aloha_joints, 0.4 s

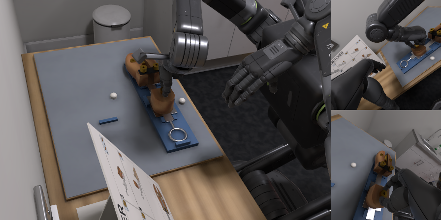R joints 139 7 -108 90 120 -116 171, 451 -64 94, 1 1 -100, -13 -99 -1, 7, tips 15 31 124, 15 62 126, 7 45 63, -10 43 56, -22 42 51. L joints 138 35 -59 130 109 -114 99, 310 107 208, 0 0 -100, -100 0 0, 96, tips 15 12 123, 21 -106 124, 4 -106 125, -13 -107 122, -28 -104 102. Torso joints 142. Camera 715 605 718, -27 -66 -70, -95 30 9
[2.409, 0.604, -1.028, 2.264, 1.897, -1.986, 1.722, 1.00, 0.015, 0.012, 0.123, 0.021, -0.106, 0.124, 0.004, -0.106, 0.125, -0.013, -0.107, 0.122, -0.028, -0.104, 0.102, 2.422, 0.122, -1.880, 1.563, 2.088, -2.018, 2.978, 0.08, 0.015, 0.031, 0.124, 0.015, 0.062, 0.126, 0.007, 0.045, 0.063, -0.010, 0.043, 0.056, -0.022, 0.042, 0.051, 0.142]

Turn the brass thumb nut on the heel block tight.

[2.412, 0.603, -1.026, 2.262, 1.900, -1.988, 1.722, 1.00, 0.015, 0.012, 0.123, 0.021, -0.106, 0.124, 0.004, -0.106, 0.125, -0.013, -0.107, 0.122, -0.028, -0.104, 0.102, 2.573, 0.117, -1.975, 1.667, 2.051, -1.863, 2.670, 0.11, 0.015, 0.028, 0.124, 0.015, 0.064, 0.126, 0.007, 0.045, 0.063, -0.011, 0.043, 0.056, -0.021, 0.041, 0.051, 0.142]
